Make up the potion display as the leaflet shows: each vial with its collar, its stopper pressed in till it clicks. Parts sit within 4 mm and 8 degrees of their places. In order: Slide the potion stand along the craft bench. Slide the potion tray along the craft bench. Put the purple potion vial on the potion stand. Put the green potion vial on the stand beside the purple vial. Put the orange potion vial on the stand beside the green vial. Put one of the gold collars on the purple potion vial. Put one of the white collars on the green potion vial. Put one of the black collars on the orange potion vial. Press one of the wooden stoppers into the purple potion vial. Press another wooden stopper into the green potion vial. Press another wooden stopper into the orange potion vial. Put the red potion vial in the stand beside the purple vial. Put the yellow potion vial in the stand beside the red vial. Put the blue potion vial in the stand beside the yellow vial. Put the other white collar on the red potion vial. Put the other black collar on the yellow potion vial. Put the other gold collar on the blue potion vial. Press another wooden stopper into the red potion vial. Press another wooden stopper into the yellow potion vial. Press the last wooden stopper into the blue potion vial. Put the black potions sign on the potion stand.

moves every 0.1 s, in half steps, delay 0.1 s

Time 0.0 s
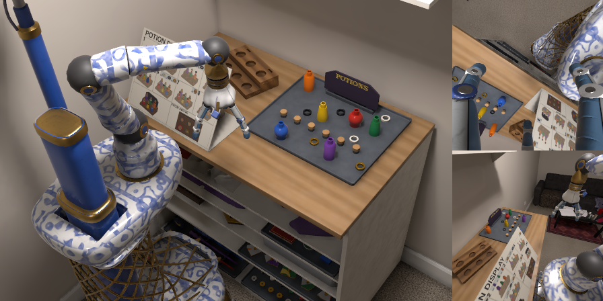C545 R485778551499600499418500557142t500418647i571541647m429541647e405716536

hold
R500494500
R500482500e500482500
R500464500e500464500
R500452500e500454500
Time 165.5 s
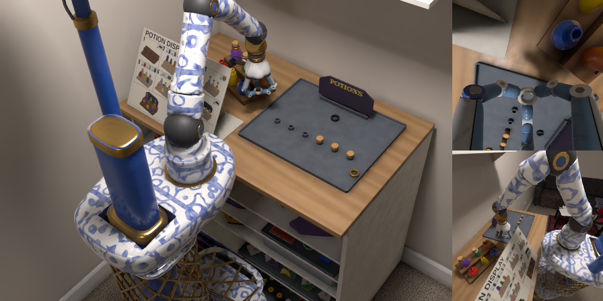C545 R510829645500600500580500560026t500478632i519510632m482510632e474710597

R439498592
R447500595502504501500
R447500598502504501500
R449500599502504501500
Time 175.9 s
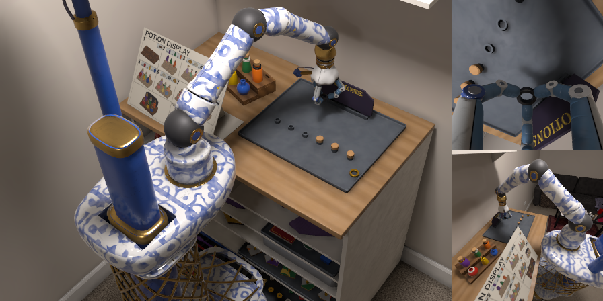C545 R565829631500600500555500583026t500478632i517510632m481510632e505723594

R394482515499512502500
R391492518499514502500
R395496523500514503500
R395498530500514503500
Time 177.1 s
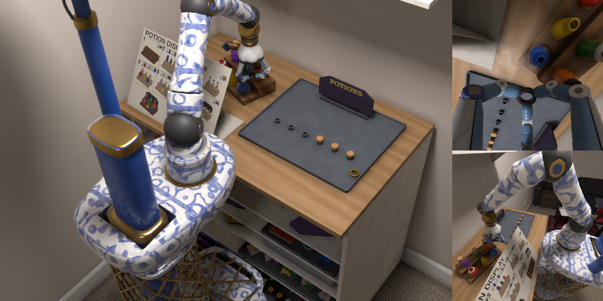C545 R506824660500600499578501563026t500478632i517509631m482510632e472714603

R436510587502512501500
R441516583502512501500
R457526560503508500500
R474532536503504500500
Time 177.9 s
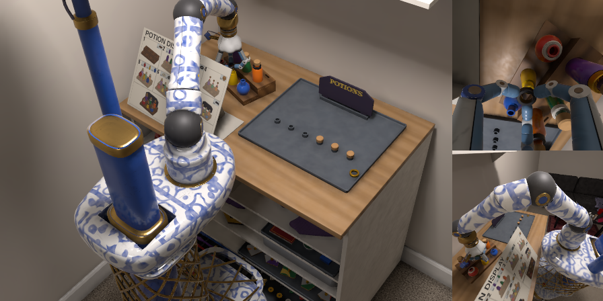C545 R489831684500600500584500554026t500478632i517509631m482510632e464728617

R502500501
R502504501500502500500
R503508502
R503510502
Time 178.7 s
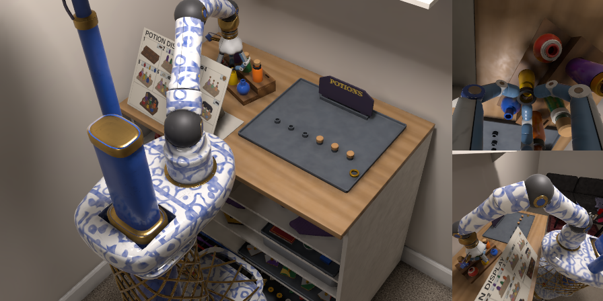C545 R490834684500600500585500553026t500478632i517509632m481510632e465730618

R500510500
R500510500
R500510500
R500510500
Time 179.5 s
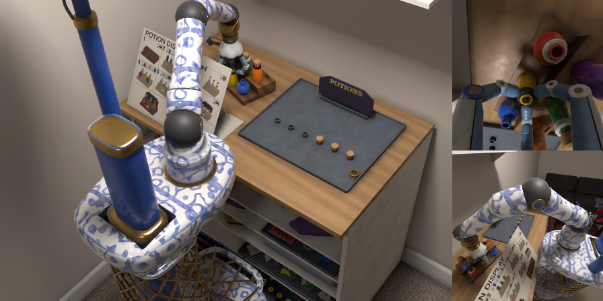C545 R490838684500600500585500553026t500478632i517509632m481510632e465732619

R500498500
Rt500504498m504496498
hold
hold
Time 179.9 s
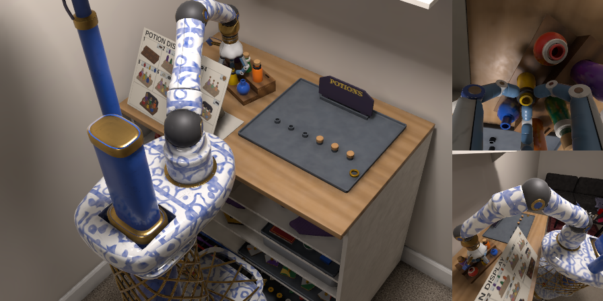C545 R490838685500600500585500553026t500478632i517509632m481510632e465732619

Rm504497497
hold
Rt500503499m503497498
Rt500501500i499499500m501499500
R501498498t500499500i501500500m499500500
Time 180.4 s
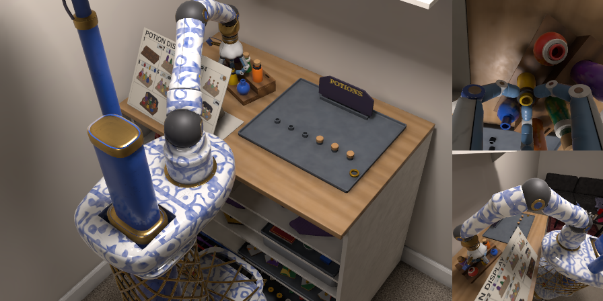C545 R490838685500600500585500553026t500478632i517509632m481510632e465732619

R501496498t500499500i501501500m499501500
R500496500t500498500i502501500m498501500
R500496500t500498500i502501500m498501500
R500494500t500497500i502501500m498501500
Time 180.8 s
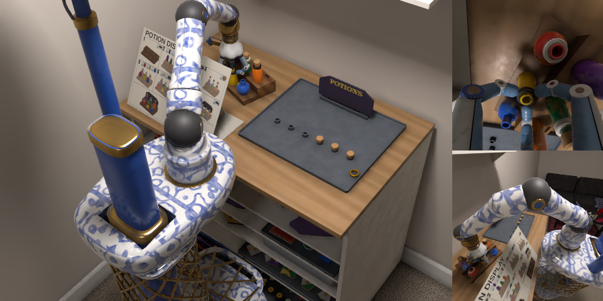C545 R490838684500600500585500553030t500476632i519510632m480511632e465732619

R500484500t500499500i503502500
R501470496m499501500
R509452477i502502500
R521440454m500501500
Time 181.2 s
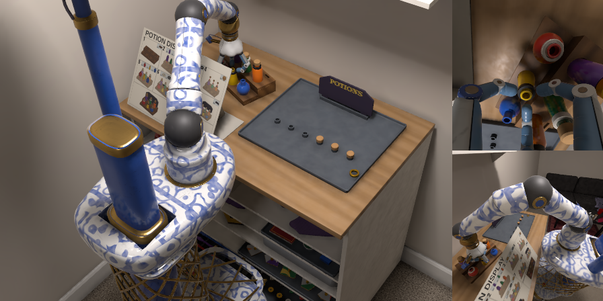C545 R490835684500600500585500553035t500474632i522512632m478512632e465730618

R532450427m500501500
R538468416
R526486443
R511496478
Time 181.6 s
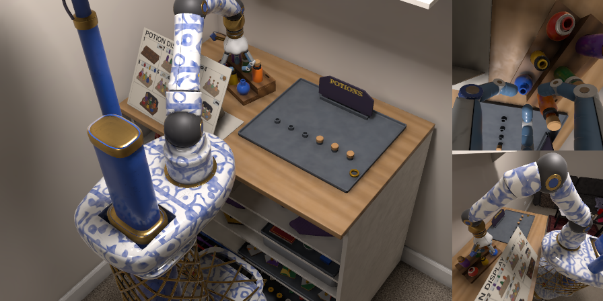C545 R496824671500600501585500553036t500474632i523513632m478513632e467717608

hold
R500500500
R503498492t500503500i498499500m502499500
R519496457t500505500i496498500m504498500
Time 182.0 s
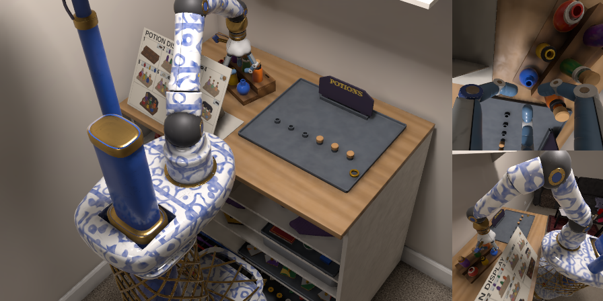C545 R497824668500600500585500553036t500474632i523513632m478513633e467716606

R538496419m504498500
R547496401t500503500i496498500m504498500
R550498398t500503500i496498500m504498500
R554498404i496498500m504498500
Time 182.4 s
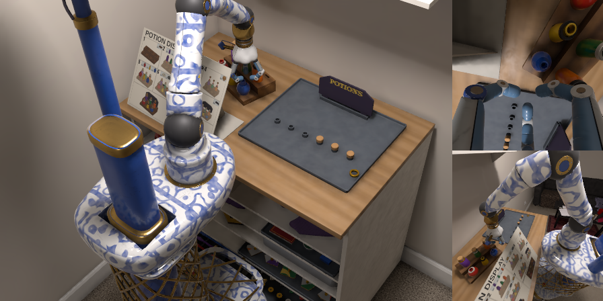C545 R504823654500600501585500553027t500479632i519511632m482511633e470709598

R560500405t500503500i496498500m504497500
R565500409t500503500i496498500m504497500
R570500412t500504500i496498500m504497500
R572500414t500504500i496497500m504498500
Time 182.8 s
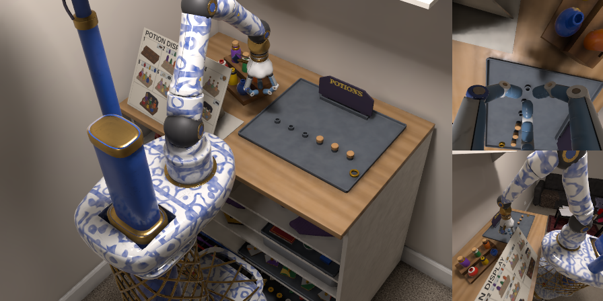C545 R516823633500600501585500553018t500483632i514509632m486508633e475704589

R575500416497500498500t500504500i496497500m505498500
R577500417t500504500i496497500m505498500
R578500418t500504500i496498500m505497500
R580500419t500504500i496498500m504497500
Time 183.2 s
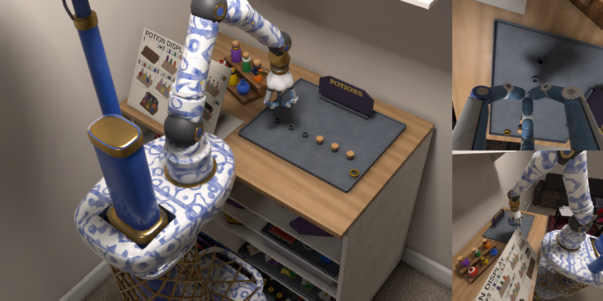C545 R532823615500600500585500553007t500487632i510505633m491505633e482703582

R580500422t500504500i496498500m504497500
R580502422t500505500i496498500
R580506422t500505500
R580508422t500502498i496498497m505498496
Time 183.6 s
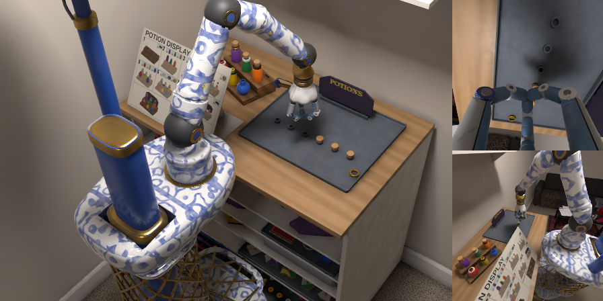C545 R549823598500600500585500553000t500491633i507504634m494503634e492705578

R580510422t500503497i495497496m506497495
R577516423m506497496
R577522423i495497497
R578530425e560540484
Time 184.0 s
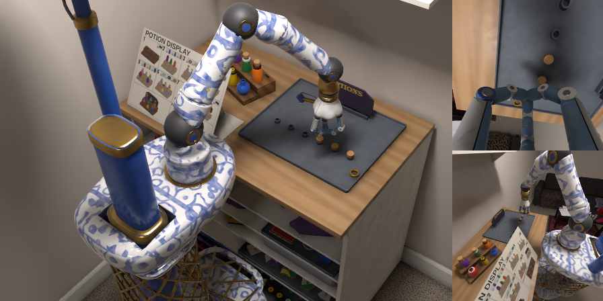C545 R565826581499600500585501553000t500492633i507504633m494503634e504710573

R574538427
R567556437
R556570446
R537570465m505497496
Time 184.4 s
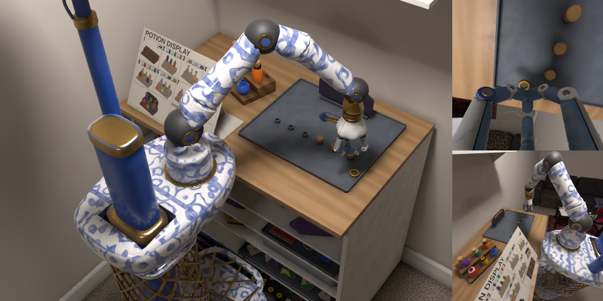C545 R581835566499600500585501553000t500492633i507503634m494503634e517720569

R519558484
R505534496i496497497m504497496
hold
R500500500
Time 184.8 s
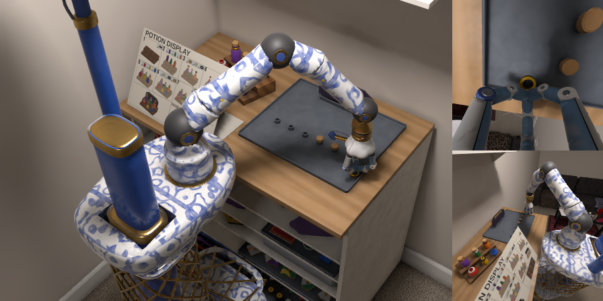C545 R586847561499600500585501553000t500492633i506503634m494503634e525729567

hold
R499502502
R494508505
R490516507t500502498
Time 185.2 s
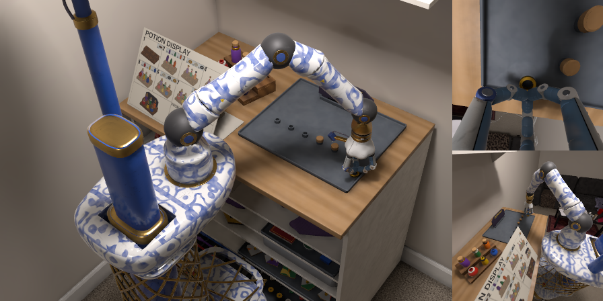C545 R586847561500600500585500553000t500492633i506503633m494503634e525729567

R493520507498498499500
R498520503i497498497
R500512500500500500500
R497504500m504498497
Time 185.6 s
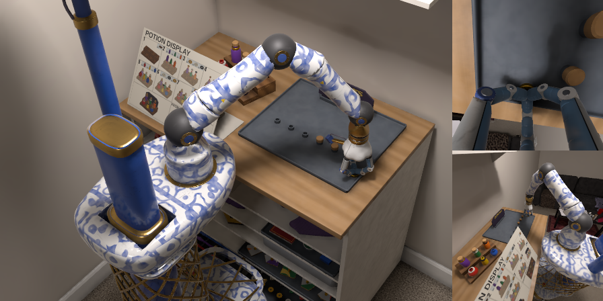C545 R585851562500600499584500554000t500492632i507503633m494503633e526730568

R491502506
R483502513
R478502517
R477502515t500502499m503498497
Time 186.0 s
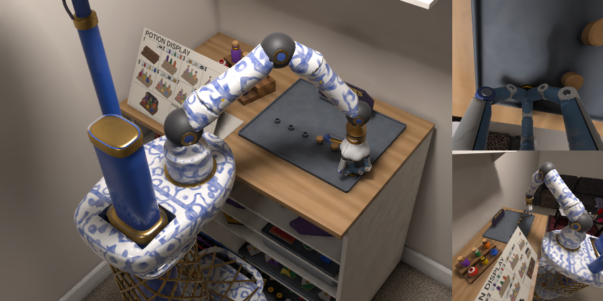C545 R582851564500600499585500553000t500492632i507503633m494503633e525730568

R486500510
hold
R499502502
hold
hold
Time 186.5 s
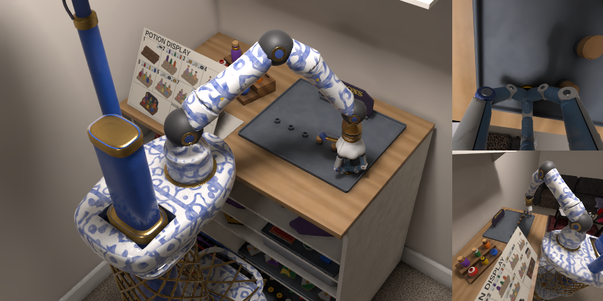C545 R580851566500600499585500553000t500492632i506503633m494503633e524728570

Ri498498498
hold
R500500500m503498498
R500492500500494500500t500496500i503501499m498501499
R500486500500486500500t500487502i512506500m488506500
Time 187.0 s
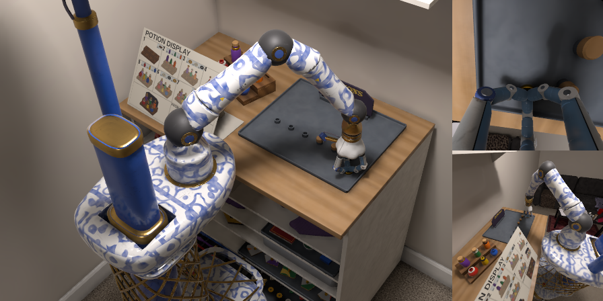C545 R580851566500600499584500554000t500492632i507503632m494503633e524728570

R500486500500476500500t500482502i517509500m482509500
R501490498500468500500t500485501m484509500
R501494498500464500500m491506500
R501496498500462500500t500498499
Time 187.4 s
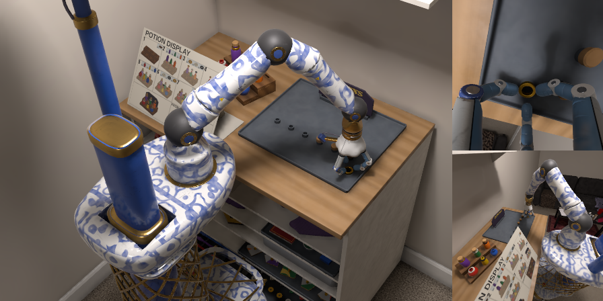C545 R580849566500600500572500569035t500474634i522511632m478511632e523726568

R501496498500462500500t500500499i501501500m500501500
R500496500500464500500i500501500
R501496498500464500500i499501500
R501496498500464500500
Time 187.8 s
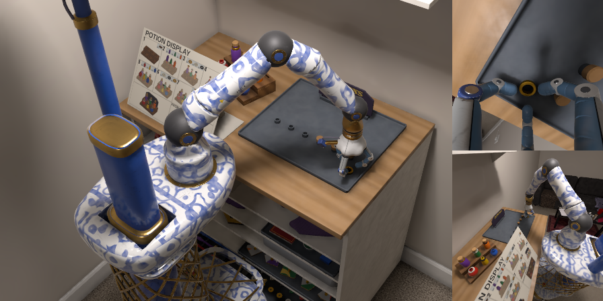C545 R580848566500600500551500586038t500473633i524513632m476513633e523726565

R501496498500462500500t500501500i499500500m501500500
R500496500500464500500
R500496500500470500500
R501498498498478499500
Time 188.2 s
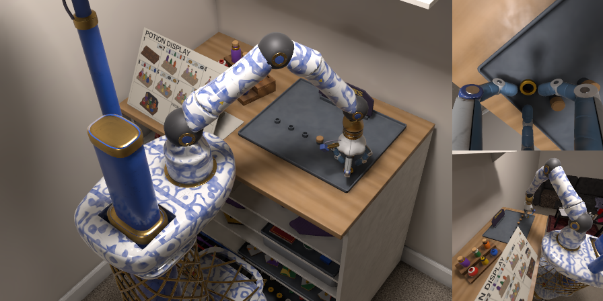C545 R580847566500600501526499597037t500474633i523513632m477513632e524725562

R500498500500488500500
hold
hold
hold
R498514503497500500500t500498500i501501500m498501500
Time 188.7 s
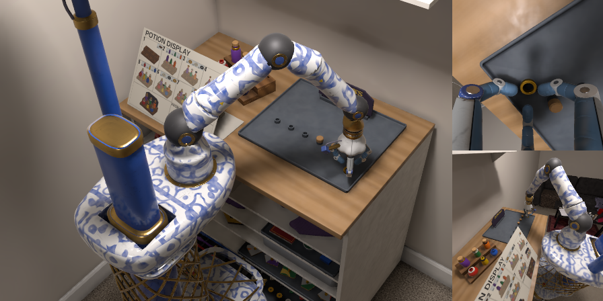C545 R580847566500600501518499598037t500474633i523513632m477513632e524725560

R497528505
R498532506
R499530502
R500518500
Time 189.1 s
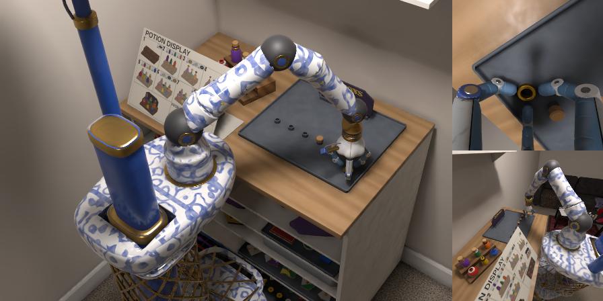C545 R580852566499600499518501598040t500472633i524514632m476514633e525727562

hold
Ri501500501
hold
Rt500503501i499499501m502499501
Rt500505501i497498501m504498501
Rt500505500
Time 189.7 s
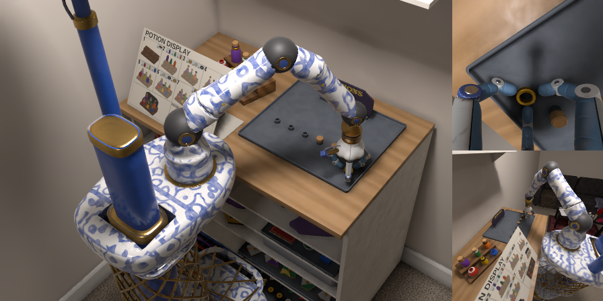C545 R580854566500600499518501598038t500474633i523513632m476514632e526729562

Rt500504500i496498500m504497500
Rt500503500i496498500m504497500
Ri496498500m504497500
Rt500498500i496498500m499500500
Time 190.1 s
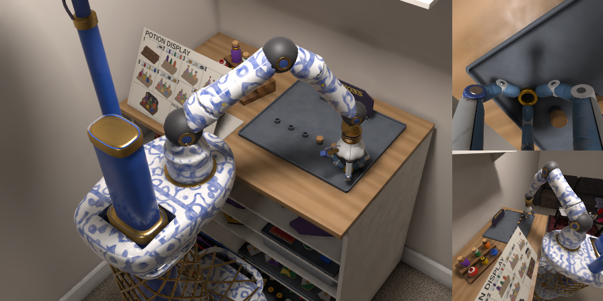C545 R580854566500600499518501598028t500478633i519511632m481511633e526729562

Rt500500499i498499499m502499499
Rt500502498i496498497m505497497
Rt500505497i495497496m508496496
Rt500504498i495497497
Rm506497497
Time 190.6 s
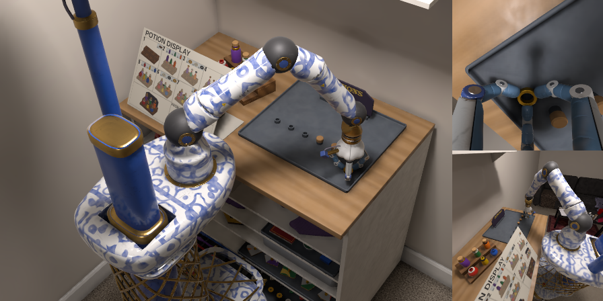C545 R580854566500600499518501598026t500478631i518510631m482510631e526729562

hold
R500498500
R500488500
R495460504500502500500
R486432512500504500500
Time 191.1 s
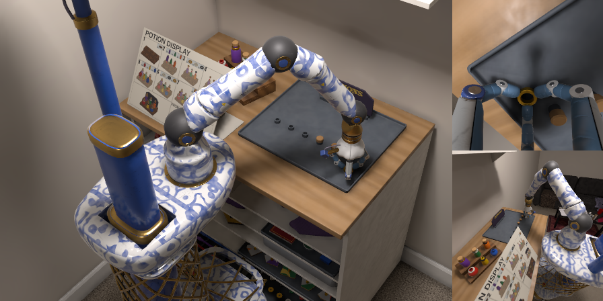C545 R580852566500600499518501598026t500478631i518510631m482510631e526728562

R471422531500508500500
R456426552500512500500
R443440565500516500500
R436456572502518501500
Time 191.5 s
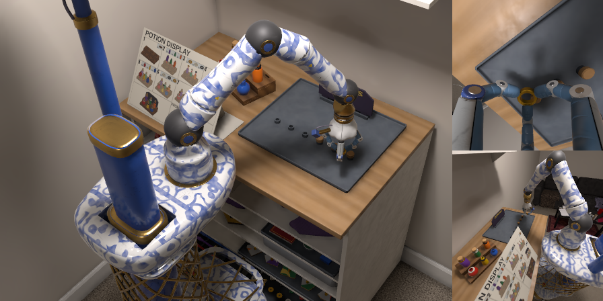C545 R573836574501600499525500597026t500478631i518510631m482510631e516717565

R431470579500518503500e444470541
R427480581500518503500e447476543
R426486583502520501500
R427490581502520501500
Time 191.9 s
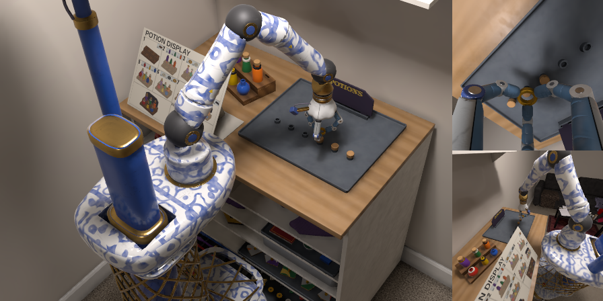C545 R558830591500600500538500592026t500478631i518510631m482510631e504710573

R429494582500518503500
R429496582500518503500
R427500581500520500500
R428500584500520500500
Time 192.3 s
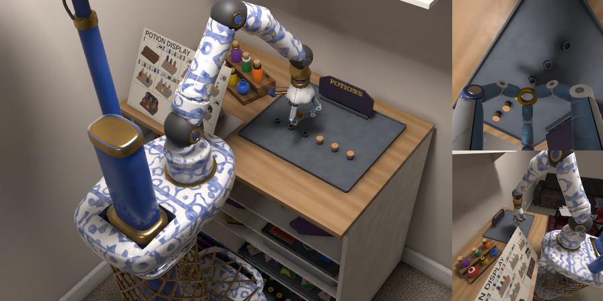C545 R543829609500600499551500586026t500478631i518510631m482510631e494707580

R428500584502520501500m505496497
R430500585502520501500
R430498585502520501500
R431498586502520501500
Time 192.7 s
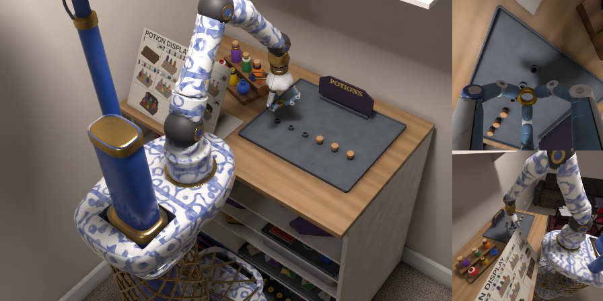C545 R528829626501600499564500577026t500478631i518510631m482510631e485707588

R436500587502520501500
R437500588502520501500
R438500591502518501500
R438500591502518501500
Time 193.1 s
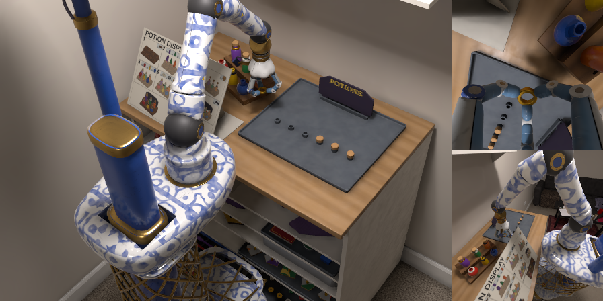C545 R514829645500600499575500566026t500478631i518510631m482510631e478710596

R439502589502520501500
R444506585502520501500
R455514566502514501500e469532540
R471520543501508498500e479526529
